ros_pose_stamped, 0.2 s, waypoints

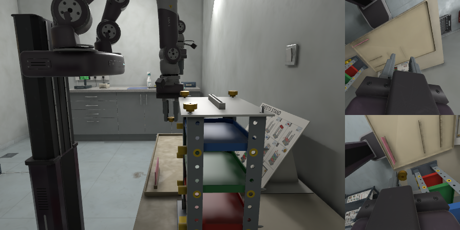R 354 -109 267, 1 0 -100, 98 -18 1, 26. L 386 302 419, 0 0 -100, 57 82 0, 39. Base. Camera 368 -927 444, -1 98 -20, 100 1 -1
right_pose: {position: {x: 0.3540, y: -0.1091, z: 0.2665}, orientation: {x: 0.767, y: 0.641, z: 0.003, w: 0.003}}
right_gripper: {position: 0.0255}
left_pose: {position: {x: 0.3860, y: 0.3021, z: 0.4194}, orientation: {x: -0.301, y: -0.954, z: -0.001, w: 0.002}}
left_gripper: {position: 0.0390}
base: {forward: 0.0000, left: 0.0000, turn_left: 0.000}

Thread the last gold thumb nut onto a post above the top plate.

right_pose: {position: {x: 0.3756, y: -0.1008, z: 0.3243}, orientation: {x: 0.663, y: 0.749, z: 0.001, w: 0.000}}
right_gripper: {position: 0.0000}
left_pose: {position: {x: 0.3861, y: 0.3018, z: 0.4196}, orientation: {x: -0.301, y: -0.954, z: -0.001, w: 0.001}}
